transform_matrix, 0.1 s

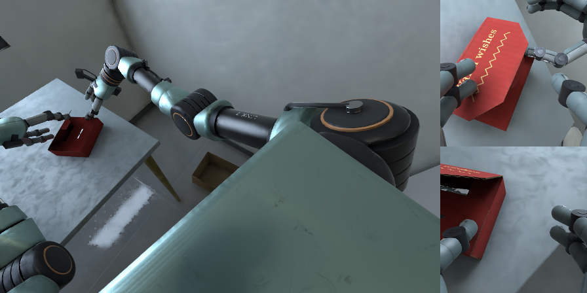R 752 -11 833, 35 68 -64, 88 -47 -1, 75, tips 0 -46 145, 12 46 147, -12 46 147. L 680 94 887, 38 -60 -71, -33 -80 50, 76, tips 0 47 145, 12 -46 147, -12 -46 146. Base. Camera 103 -45 1336, 37 -34 -87, -68 -74 0
right matrix: 0.306 0.885 0.351 0.752 0.565 -0.466 0.681 -0.011 0.767 -0.010 -0.642 0.833; gripper: 0.075; thumb: 0.000 -0.046 0.145; index: 0.012 0.046 0.147; middle: -0.012 0.046 0.147
left matrix: 0.865 -0.330 0.378 0.680 -0.045 -0.801 -0.597 0.094 0.499 0.499 -0.708 0.887; gripper: 0.076; thumb: 0.000 0.047 0.145; index: 0.012 -0.046 0.147; middle: -0.012 -0.046 0.146
base: 0.000 0.000 0.000

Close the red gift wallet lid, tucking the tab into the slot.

right matrix: 0.301 0.885 0.356 0.753 0.570 -0.466 0.676 -0.011 0.764 -0.001 -0.645 0.829; gripper: 0.074; thumb: 0.000 -0.046 0.146; index: 0.012 0.045 0.146
left matrix: 0.866 -0.315 0.387 0.678 -0.030 -0.807 -0.590 0.085 0.498 0.500 -0.708 0.879; gripper: 0.075; middle: -0.012 -0.045 0.146
base: 0.000 0.000 -0.001
